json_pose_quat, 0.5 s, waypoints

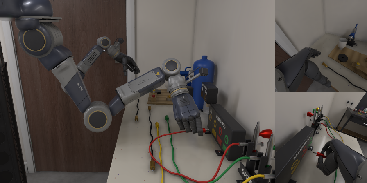R 514 -459 845, 32 -17 -93, -45 -89 1, 2, tips 18 35 105, 18 58 107, 7 45 63, -10 43 56, -22 42 51. L 551 200 917, 22 -42 -88, -88 -47 0, 96, tips 15 12 123, 21 -106 124, 4 -106 125, -13 -107 122, -28 -104 102. Base. Camera 79 -946 1179, 39 87 -29, 91 -41 0
{"right": {"position": [0.514, -0.459, 0.845], "rotation": [0.049, 0.957, -0.227, 0.176], "gripper": 0.002, "thumb": [0.018, 0.035, 0.105], "index": [0.018, 0.058, 0.107], "middle": [0.007, 0.045, 0.063], "ring": [-0.010, 0.043, 0.056], "little": [-0.022, 0.042, 0.051]}, "left": {"position": [0.551, 0.200, 0.917], "rotation": [0.127, 0.831, -0.500, 0.209], "gripper": 0.096, "thumb": [0.015, 0.012, 0.123], "index": [0.021, -0.106, 0.124], "middle": [0.004, -0.106, 0.125], "ring": [-0.013, -0.107, 0.122], "little": [-0.028, -0.104, 0.102]}, "base": [0.000, 0.000, 0.000]}

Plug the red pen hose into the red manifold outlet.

{"right": {"position": [0.519, -0.461, 0.844], "rotation": [0.051, 0.954, -0.238, 0.174], "gripper": 0.000, "thumb": [0.019, 0.048, 0.099], "index": [0.021, 0.044, 0.098], "ring": [-0.010, 0.043, 0.055], "little": [-0.021, 0.041, 0.051]}, "left": {"position": [0.550, 0.200, 0.918]}}
